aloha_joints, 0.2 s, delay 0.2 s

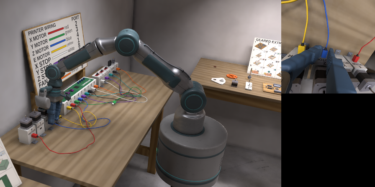R joints -16 48 75 14 54 8, 671 239 896, 0 21 -98, 0 98 21, 19. Torso joints 143. Base. Camera -115 1342 1701, 26 -86 -43, -94 -33 7
[-0.285, 0.832, 1.315, 0.248, 0.940, 0.146, 0.21, 0.143, 0.000, 0.000, 0.000]

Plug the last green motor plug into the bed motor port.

[-0.239, 0.727, 1.439, 0.253, 0.965, -0.053, 0.27, 0.143, 0.000, 0.000, 0.000]
